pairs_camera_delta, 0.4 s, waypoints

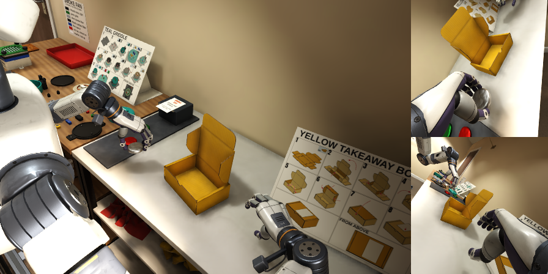R 133 226 830, -25 32 92, -23 -94 26, 60, tips 15 9 124, 21 84 125, 4 84 126, -13 85 122, -28 87 109. L -247 34 1058, -7 80 59, -99 0 -11, 51, tips 15 -15 125, 21 -81 125, 4 -81 125, -12 -76 122, -27 -77 109. Base. Camera 1575, 6 -81 -59

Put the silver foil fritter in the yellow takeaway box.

R: position x=+0 y=+0 z=+0 rotation rx=+0.1 ry=+0.0 rz=+0.0 grip=+1 thumb thumb_x=+0 thumb_y=+0 thumb_z=+0 index index_x=+0 index_y=+0 index_z=+0 middle middle_x=+0 middle_y=-1 middle_z=-1 ring ring_x=+0 ring_y=+0 ring_z=+0 little little_x=+0 little_y=+0 little_z=+0 | L: position x=+143 y=+57 z=-61 rotation rx=-0.2 ry=-2.6 rz=-2.2 grip=-15 thumb thumb_x=+0 thumb_y=-5 thumb_z=+0 index index_x=+0 index_y=+3 index_z=+0 middle middle_x=+0 middle_y=+2 middle_z=+0 ring ring_x=+0 ring_y=+0 ring_z=+0 little little_x=+0 little_y=+0 little_z=+0 | base forward=+0 left=+0 turn_left=+0.0
